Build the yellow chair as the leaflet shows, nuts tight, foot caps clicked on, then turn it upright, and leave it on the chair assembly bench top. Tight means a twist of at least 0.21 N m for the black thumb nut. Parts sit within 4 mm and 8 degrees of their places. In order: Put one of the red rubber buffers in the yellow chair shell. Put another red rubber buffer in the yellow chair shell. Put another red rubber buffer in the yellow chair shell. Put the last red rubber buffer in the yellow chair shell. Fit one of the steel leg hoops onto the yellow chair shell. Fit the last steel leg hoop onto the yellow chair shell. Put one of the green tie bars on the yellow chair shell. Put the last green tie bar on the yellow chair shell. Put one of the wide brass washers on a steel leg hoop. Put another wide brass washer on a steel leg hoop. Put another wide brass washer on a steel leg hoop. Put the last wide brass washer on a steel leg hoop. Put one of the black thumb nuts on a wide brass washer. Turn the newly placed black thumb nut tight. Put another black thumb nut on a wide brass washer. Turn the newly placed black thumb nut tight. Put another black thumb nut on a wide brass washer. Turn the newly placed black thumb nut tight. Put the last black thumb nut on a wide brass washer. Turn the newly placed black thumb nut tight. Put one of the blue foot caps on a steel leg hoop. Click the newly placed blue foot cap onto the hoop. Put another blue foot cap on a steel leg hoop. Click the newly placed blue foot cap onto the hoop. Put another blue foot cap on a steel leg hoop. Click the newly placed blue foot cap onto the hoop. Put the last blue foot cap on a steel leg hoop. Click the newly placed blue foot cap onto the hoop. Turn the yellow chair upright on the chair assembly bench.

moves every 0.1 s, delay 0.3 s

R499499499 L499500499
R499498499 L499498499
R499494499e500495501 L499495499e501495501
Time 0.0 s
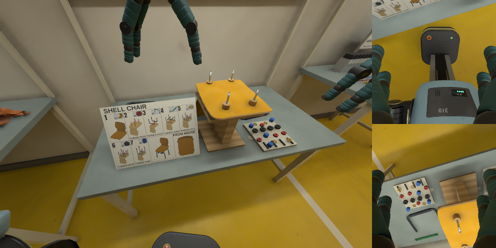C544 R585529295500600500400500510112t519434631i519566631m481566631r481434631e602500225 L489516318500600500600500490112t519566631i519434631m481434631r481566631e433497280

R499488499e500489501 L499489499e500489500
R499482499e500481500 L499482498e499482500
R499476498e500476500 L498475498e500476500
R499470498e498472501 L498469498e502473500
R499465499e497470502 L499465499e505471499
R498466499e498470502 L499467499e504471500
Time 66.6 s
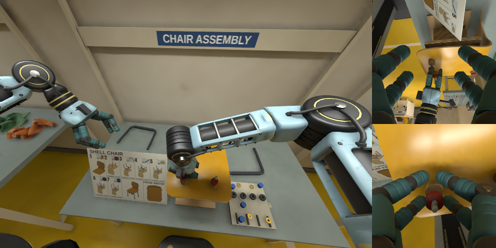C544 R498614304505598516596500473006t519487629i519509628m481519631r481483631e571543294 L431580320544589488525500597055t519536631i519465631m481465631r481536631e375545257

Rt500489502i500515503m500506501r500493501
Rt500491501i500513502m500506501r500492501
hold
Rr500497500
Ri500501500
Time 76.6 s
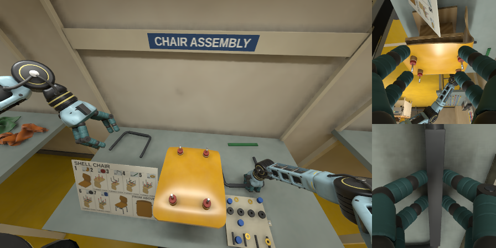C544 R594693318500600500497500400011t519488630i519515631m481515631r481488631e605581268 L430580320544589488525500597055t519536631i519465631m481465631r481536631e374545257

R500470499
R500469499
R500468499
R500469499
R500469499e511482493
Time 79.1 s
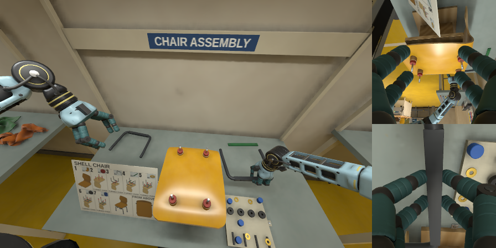C544 R594666317500600500497500400011t519487630i519514630m481515631r481487631e617564259 L430580319544589488525500597055t519536631i519465631m481465631r481536631e374545257

R494424481
R494425480500499501500
R494425480
R494426480501498499500
R494430481501497498500
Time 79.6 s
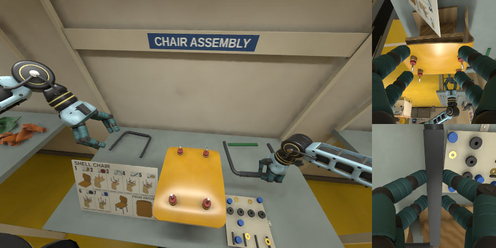C544 R591637310497600499494499400011t519487630i519514630m481515631r481487631e624555245 L430580320544589488525500597055t519536631i519465631m481465631r481536631e374545257

R495440484501497497500
R496453487
R497470492
hold
R499493497
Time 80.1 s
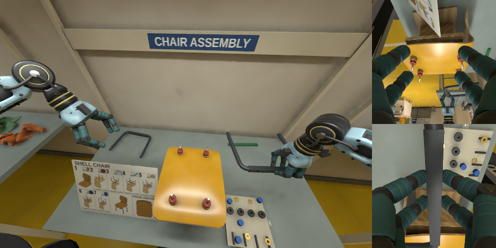C544 R589609303499600501496500400011t519487630i519514630m481515631r481487631e626551235 L430580320544589488525500597055t519536631i519465631m481465631r481536631e374545258

hold
hold
hold
B496501500
B484505500
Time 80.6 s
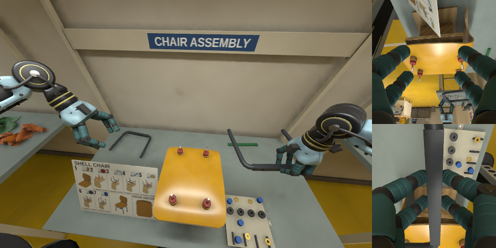C544 R588602301500600500497500400011t519487630i519514630m481515631r481487631e626550234 L430580320544589488525500597055t519536631i519465631m481465631r481536631e374545258

B469510500
B460514500
R496495492 B461513500
B470510499
hold
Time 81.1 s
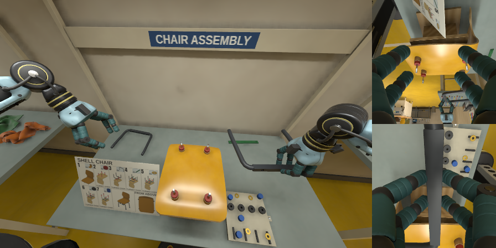C544 R588602300499600499497499400011t519487630i519514630m481514631r481487631e625550233 L430580318543589488525501597055t519536631i519465631m481465631r481536631e374545256

hold
hold
hold
hold
hold
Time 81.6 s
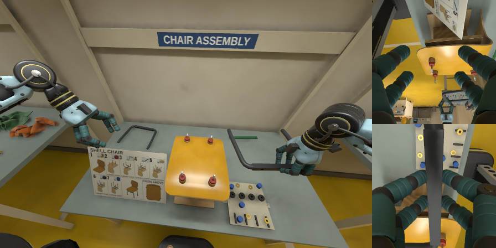C543 R589602303500600500497500400011t519487630i519514630m481515631r481487631e627551237 L431580321544589489525500597055t519536631i519465631m481465631r481536631e376545261

hold
hold
hold
Ri500462475r500540470
hold
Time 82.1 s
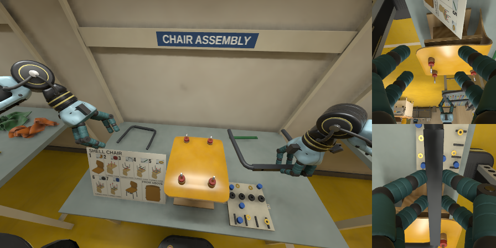C543 R589602302500600500497500400011t519487630i519514630m481515631r481487631e626551235 L430580320544589489525500597055t519536631i519465631m481465631r481536631e375545259

hold
hold
R499498499501499501500 L501499499501501500500t500499500i500501500m500501500r500499500
R494498503501495506500 L506499501503507502500t500497499i500505499m500505499r500495499
R487497506501489512500 L513498502506515505500t500490498i500515497m500515497r500485497
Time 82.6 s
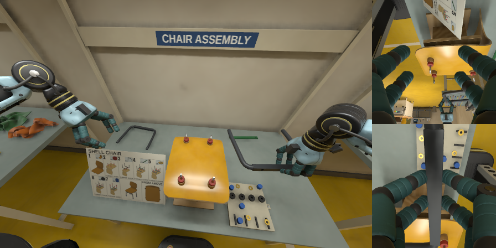C544 R588602301500600500497500400011t519487630i519514630m481515631r481487631e626551235 L430580320544589488525500597055t519536631i519465631m481465631r481536631e374545258

R478495509502481519500 L523497502511527509500t500495500i500505500m500505500r500495500
R471494512502475525500 L531496503515537511500t500496501i500504501m500504501r500496501
R467493514503472529500 L537496504517545513500i500501501m500501501r500499501
R465494515505471531500 L540495505517549513500t500492498i500512497m500512497r500488497e525466534
R464493516507472532500 L541495505516551512500t500497499i500505499m500505499r500495499e529466534
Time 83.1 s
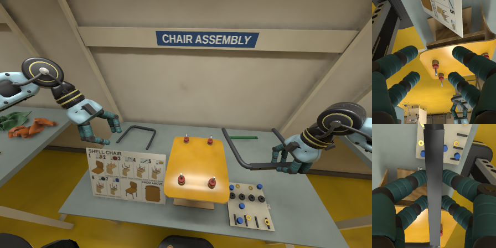C544 R584601304487599499510501401011t519487630i519514630m481514631r481487631e626550235 L435580320536592488542495591039t519529630i519473630m481473630r481527630e376542261

R462493516509473532500 L541495504514552512500t500500501i500498501m500498501r500502501
R461493517512475533500 L540495503513553511500
R460493517514476534500 L538495503511552510500t500501501
R459494517517479534500 L532496503509545508500i500498500m500498500r500502500
R458494518519481534500 L525497502506535506500
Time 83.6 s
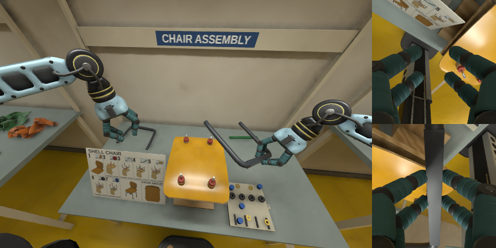C544 R570599309453588494541515410011t519487630i519514630m481514631r481487631e625551241 L448578322514599492587491549030t519525630i519478630m481478630r481522630e385529273

R456494518521484534500 L515498501504522503500
R454493519523486534500
R451493519526490534500
R449493520528493533500e488522521
R446493520530497532500
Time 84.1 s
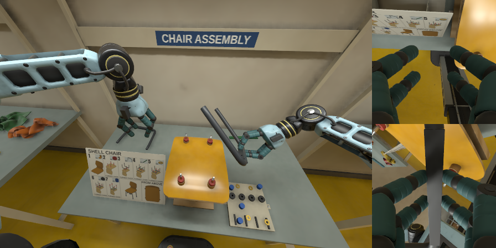C544 R552597317419558491549558435011t519487630i519515630m481515631r481487631e622555249 L460577324500600500600500490035t519526631i519474631m481474631r481526631e395523282

R445493521531500531500
R443493522533504528500
R443493522532507525500 L501500498
R450494519528508521500 L509500497
R460495514522508516500 L519500496e515492509
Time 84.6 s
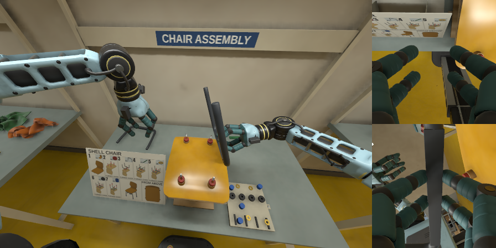C544 R533594325403525497525590465011t519487630i519515630m481515631r481488631e617564258 L461577324500600500599500488035t519526631i519474631m481474631r481526631e396523283

R476496508513506511500 L534500495e526488515
R488497503507504506500 L547501494e536486520
L559501493e544486523
L565502492e550488524
R500499498 L568502491e555490523
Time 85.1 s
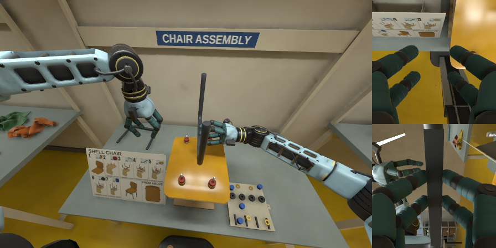C544 R515591333400498509498600499011t519487630i519514630m481515631r481488631e610578264 L466577323500600500599500489035t519526631i519474631m481474631r481526631e400521284

R500499498499500500500 L567503491e557493520
L566502491
L562502491
L552501492
R499499499 L540501494
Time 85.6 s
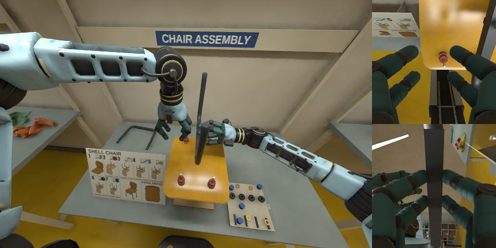C544 R514591334401495511495600501011t519487630i519515630m481515631r481488631e609579264 L490578321499600500599501489035t519526631i519474631m481474631r481526631e419516293

L524500496
L511500497
hold
hold
hold
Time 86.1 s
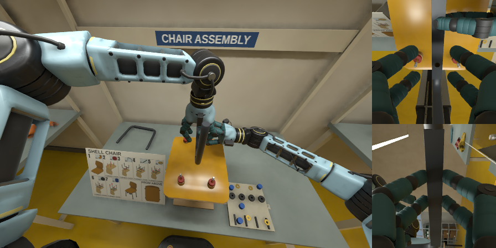C544 R514591334401495511495600500011t519487630i519515630m481515631r481488631e608579264 L509579318499600500599501489035t519526631i519474631m481474631r481526631e436515297

hold
hold
hold
L498499499
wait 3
L499507499
